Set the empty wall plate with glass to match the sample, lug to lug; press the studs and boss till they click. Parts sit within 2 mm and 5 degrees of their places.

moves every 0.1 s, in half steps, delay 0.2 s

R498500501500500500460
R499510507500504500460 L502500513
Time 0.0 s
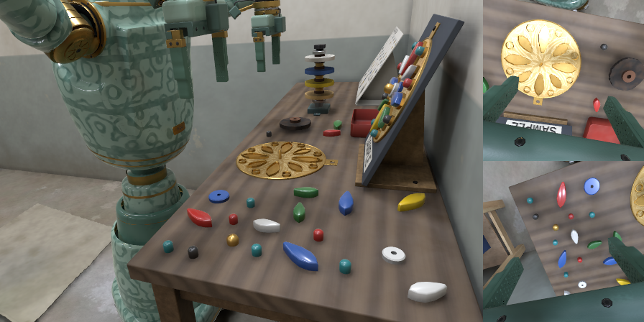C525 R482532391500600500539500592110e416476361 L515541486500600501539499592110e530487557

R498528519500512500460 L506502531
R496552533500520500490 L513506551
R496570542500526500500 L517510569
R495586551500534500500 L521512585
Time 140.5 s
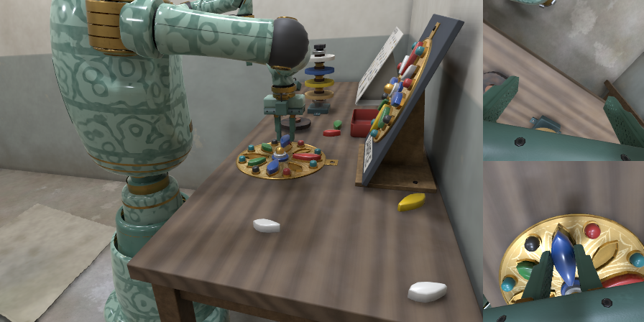C525 R524595487500600500595500468028e517520418 L501550575500600500495500600110e444503620

R499508498
R499508498
R500508500
R498508501
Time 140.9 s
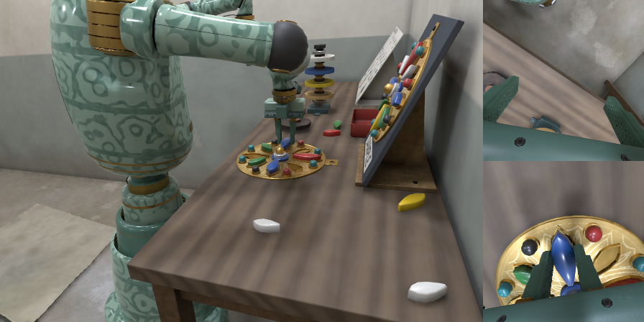C525 R524597487500600500595500468028e517522418 L501550575500600500495500600110e444503620

hold
R499502498
hold
hold
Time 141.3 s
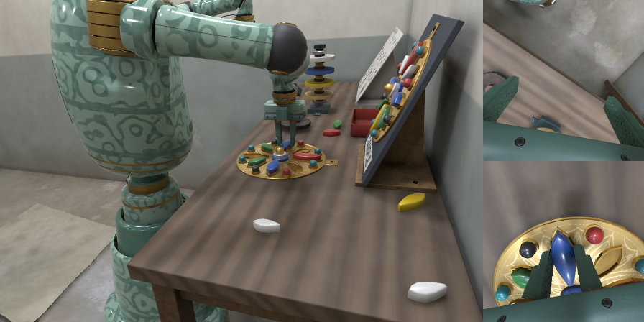C525 R524598487500600500595500468028e517523418 L501550575500600500495500600110e444503620

R500498500
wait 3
R497500499500500500510
R497500499500500500508
hold
R500498500
R500496500
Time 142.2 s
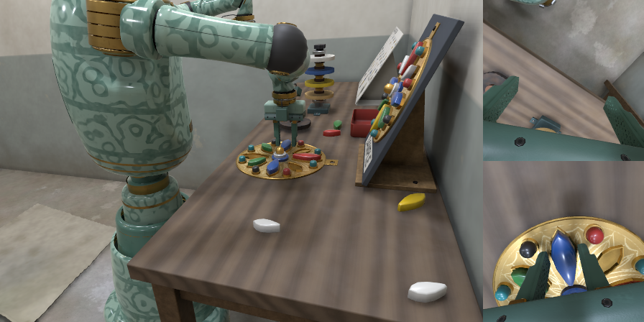C525 R524599487500600500595500468036e517523418 L501550575500600500495500600110e444503620

R499478498500498500500
R496460491500492500500
R491454462500480500500
R482458429500466500500
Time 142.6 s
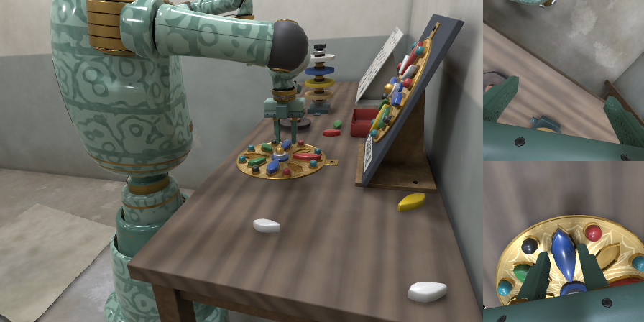C525 R524595487500600500595500470036e517521418 L501550575500600500495500600110e444503620

R475472401501454502500
R474488384499448503505
R470496377498448501500
R468498376498448501500
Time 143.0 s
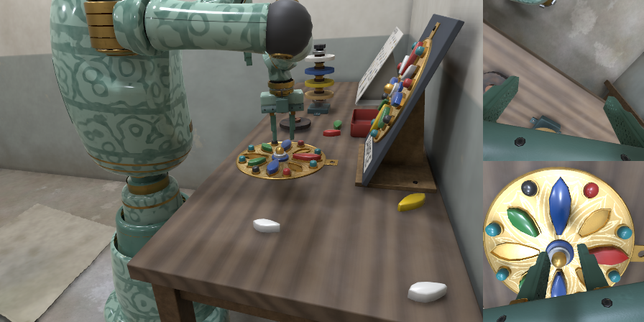C525 R521588470501600501600499498036e516513403 L501550575500600500495500600110e444503620

R468500376499446503500
R470500375499446503500
R470500375498446501500
R470500377498446501500
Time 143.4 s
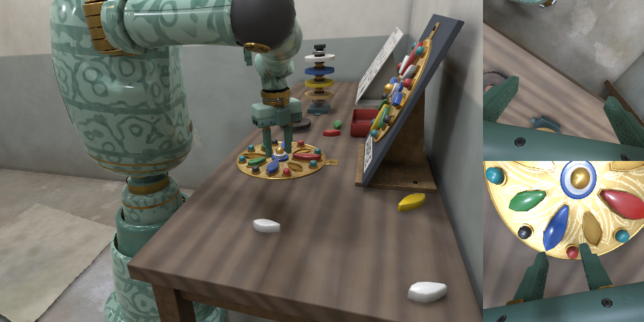C525 R514588442501600501593499537041e506507378 L501550575500600500495500600110e444503620

R469500378498448501500e387498412
R469500378498448501500e374514420
R470502379496450502500e369520434
R472504389498452501500e377522454
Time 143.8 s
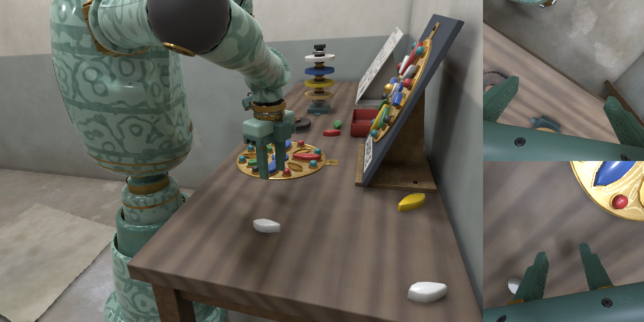C525 R509587416501600501571499571041e484504357 L501550575500600500495500600110e444503620

R477508405498458501500e398518471
R479514424496468502500
R489520448498478501500
R493524470498486501500
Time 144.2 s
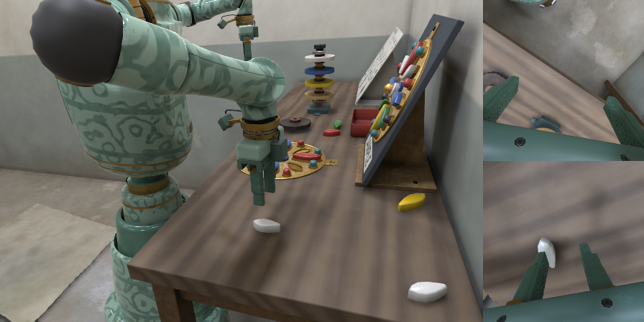C525 R504589393500600501543499590041e458508345 L500550575500600500495500600110e444503620

R496514486
R498504496498498501500
hold
hold
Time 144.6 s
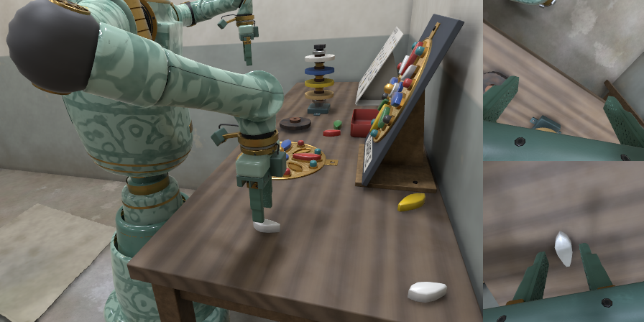C525 R502592388500600500535500594041e452509344 L501550575500600500495500600110e444503620

R502510499
R502522499
R501526497
R499522498
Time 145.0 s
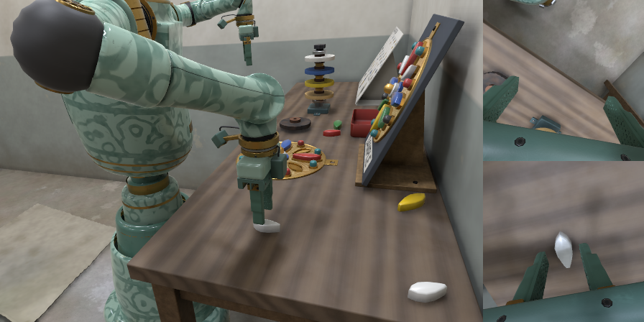C525 R503594388500600500534500594041e453509344 L501550575500600500495500600110e444503620

R498516501
R500510500502500499476
R500506500
hold
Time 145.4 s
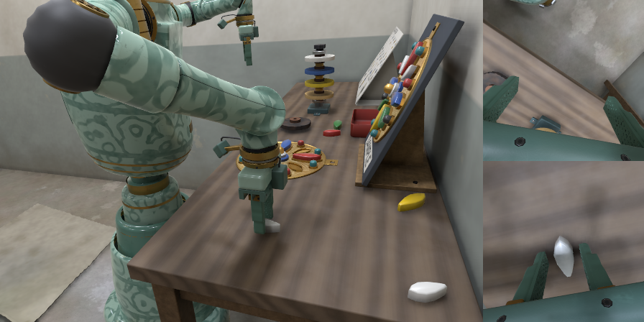C525 R503599387500600500534500594039e455510345 L501550575500600500495500600110e444503620

hold
R500498500500502500500
R499478503500508500500
R502456510499518498500
R513446536500538500500
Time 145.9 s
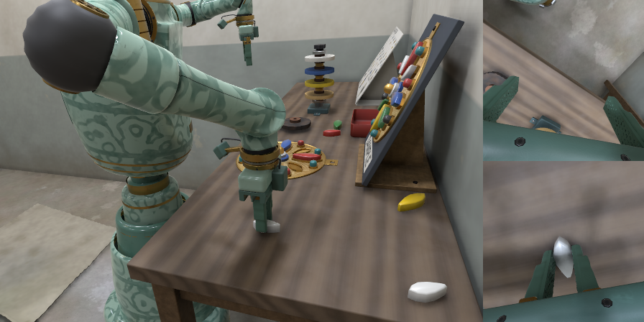C525 R503599387500600500535500594023e455510345 L501550575500600500495500600110e444503620

R525446563500558500500
R535464588498568501500
R540484603500572500500e613500537
R542496606502576499500e615508552
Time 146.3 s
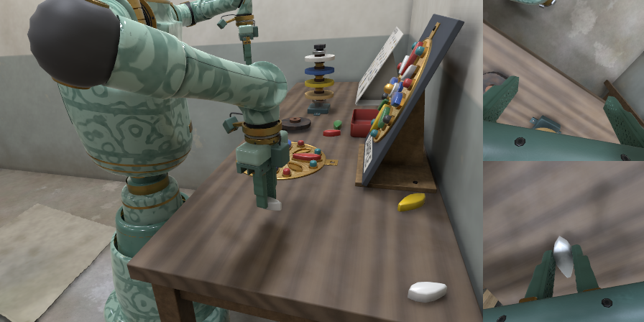C525 R505588395501600500560500580023e459508345 L500549575500600501495500600110e444503620

R541500609502576499500e610512559
R542500608502576499500
R543500610501576497500
R542500608501576497500
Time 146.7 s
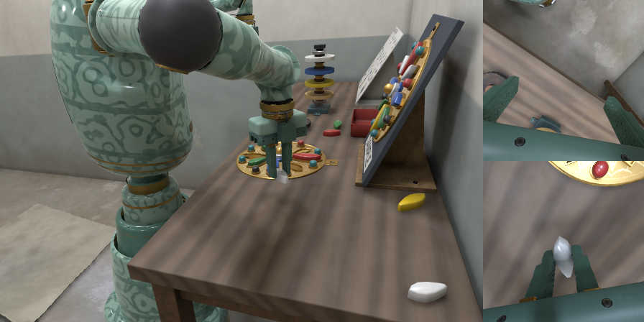C525 R514586418500600499594501535023e485509357 L501550575500600501495499600110e444503620

R542498608501576497500
R542498608501578497500
R542500608501578497500
R542504606501574497500
